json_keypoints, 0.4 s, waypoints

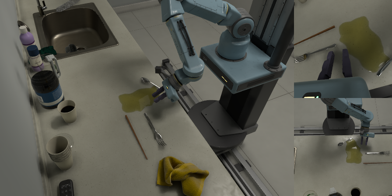R 587 171 67, 79 -14 -60, -19 -98 -3, 23. Camera 923 852 840, -28 -64 -72, -92 40 0
{"arm": {"points": [492.7, 187.7, 139.0, 591.2, 191.7, 67.5, 582.9, 149.9, 66.4]}}

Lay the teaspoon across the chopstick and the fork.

{"arm": {"points": [483.7, 192.8, 135.4, 572.5, 152.6, 62.2, 546.6, 118.8, 61.7]}}
